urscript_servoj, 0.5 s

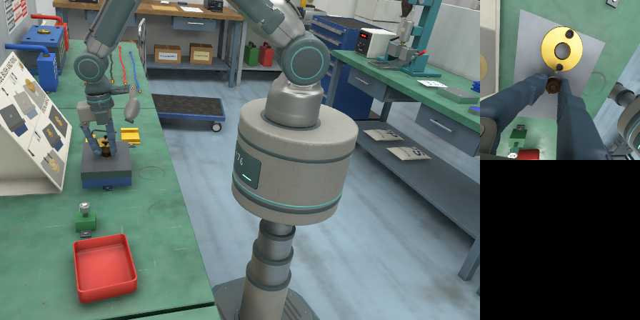R joints 22 48 104 -3 36 -100, 497 -198 79, -14 3 -99, -97 17 14, 23. Torso joints 289. Camera 677 834 620, -45 -76 -47, -88 45 12
servoj([0.3888, 0.8313, 1.8201, -0.0469, 0.6278, -1.7456])
rq_move(190)
set_torso([0.289])

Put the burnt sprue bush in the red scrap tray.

servoj([0.3744, 0.7281, 1.8357, -0.0287, 0.7235, -1.7576])
rq_move(255)
